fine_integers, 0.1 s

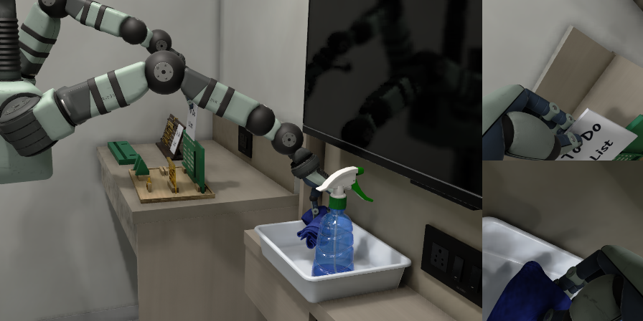R 652 -469 74, 1 3 -100, 78 -63 -1, 11, tips 8 16 105, 18 39 104, 4 41 107, -11 40 103. L 536 23 260, 5 16 -99, -100 7 -4, 0, tips 13 -34 105, 20 -44 106, 5 -45 105, -8 -36 47. Base. Camera -69 -1418 507, 45 86 -25, 89 -46 2
65155,-46861,7436,-28135,-13487,-332,1147,799,1580,10519,1838,3856,10431,419,4119,10663,-1081,3982,10273,53561,2278,25952,-20498,21851,1276,0,1301,-3364,10465,2012,-4433,10616,500,-4518,10535,-847,-3631,4722,0,0,0

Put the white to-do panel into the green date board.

65690,-47749,4653,-28553,-12748,-99,39,1433,4510,9737,1560,2733,9907,420,3238,10152,-1031,3825,10179,53545,2308,25979,-20552,21840,1267,9,1443,-4570,10011,1830,-3737,10372,471,-4094,10328,-846,-3639,4724,0,6,2
